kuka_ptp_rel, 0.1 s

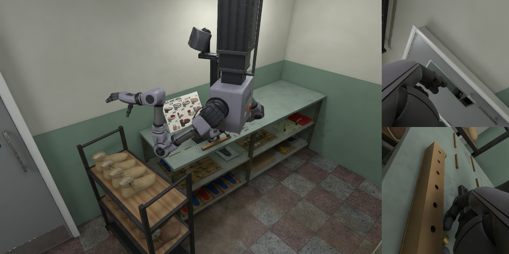R joints -31 30 91 60 -21 -67, 267 -432 0, 22 -22 -95, 80 60 4, 11, tips 15 28 109, 23 65 109, 5 44 74, -11 40 66, -27 38 60. L joints 44 12 138 1 -105 0, 514 339 673, 63 20 -75, -77 -1 -64, 96, tips 15 12 123, 26 -105 124, 5 -106 125, -16 -106 122, -40 -102 103. Torso joints 658. Base. Camera -308 1156 1232, 38 -75 -54, -90 -43 -3

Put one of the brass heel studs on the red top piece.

R: GRIP(8.1)
R: SET_thumb({thumb_x -0.1, thumb_y 4.0, thumb_z -0.1})
R: SET_index({index_x -0.4, index_y -3.2, index_z -0.2})
